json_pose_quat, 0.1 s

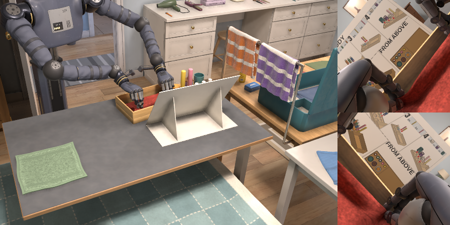R 595 109 69, 46 -9 -88, 89 13 45, 0, tips 15 37 123, 24 50 125, 5 41 122, -10 43 57, -22 41 52. L 614 279 69, 46 -9 -89, -76 47 -44, 0, tips 14 -37 125, 25 -52 126, 8 -53 126, -10 -42 57, -22 -41 51. Base. Camera 1757 -912 1004, -58 62 -53, 71 70 3
{"right": {"position": [0.595, 0.109, 0.069], "rotation": [0.208, 0.647, 0.723, 0.122], "gripper": 0.000, "thumb": [0.015, 0.037, 0.123], "index": [0.024, 0.050, 0.125], "middle": [0.005, 0.041, 0.122], "ring": [-0.010, 0.043, 0.057], "little": [-0.022, 0.041, 0.052]}, "left": {"position": [0.614, 0.279, 0.069], "rotation": [0.180, -0.488, 0.839, -0.159], "gripper": 0.000, "thumb": [0.014, -0.037, 0.125], "index": [0.025, -0.052, 0.126], "middle": [0.008, -0.053, 0.126], "ring": [-0.010, -0.042, 0.057], "little": [-0.022, -0.041, 0.051]}, "base": [0.000, 0.000, 0.000]}

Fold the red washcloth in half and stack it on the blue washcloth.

{"right": {"position": [0.593, 0.109, 0.071], "gripper": 0.018, "thumb": [0.015, 0.028, 0.125], "index": [0.024, 0.065, 0.126], "middle": [0.007, 0.064, 0.127], "ring": [-0.010, 0.040, 0.064], "little": [-0.021, 0.039, 0.058]}, "left": {"position": [0.613, 0.279, 0.071], "gripper": 0.019, "thumb": [0.015, -0.027, 0.124], "index": [0.025, -0.066, 0.126], "middle": [0.007, -0.067, 0.125], "ring": [-0.010, -0.041, 0.064], "little": [-0.021, -0.039, 0.058]}}
